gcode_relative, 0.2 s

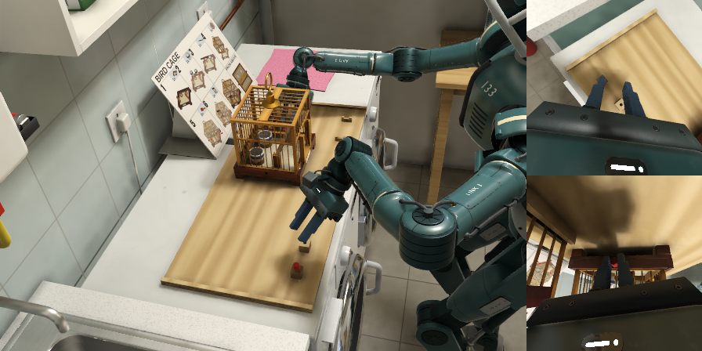R 638 -124 898, 13 64 -75, -98 -2 -19, 12. L 472 335 971, 48 42 -77, 66 -75 0, 32. Base. Camera 219 1127 1852, 29 -70 -65, -95 -30 -9

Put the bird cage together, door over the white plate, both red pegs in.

T1 G91 G1 X0.0 Y-0.1 Z-0.1 A0.5 B-0.1 C0.0 S7.6
T2 G91 G1 X-3.4 Y17.0 Z-20.4
